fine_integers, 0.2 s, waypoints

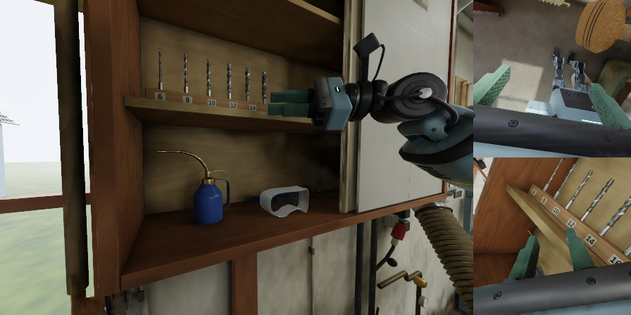R 400 -236 1586, 64 77 7, 51 -49 71, 38. L 352 252 1430, 0 0 -100, 0 -100 0, 110. Camera 128 -35 1488, 92 -39 -4, -39 -92 0
40018,-23604,158622,-14076,-15602,-22521,3795,35159,25200,142976,31415,1,-11,11000

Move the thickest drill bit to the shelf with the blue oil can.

40450,-25222,161409,-15627,-11888,-23113,3795,35131,25199,143021,31415,0,4,11000
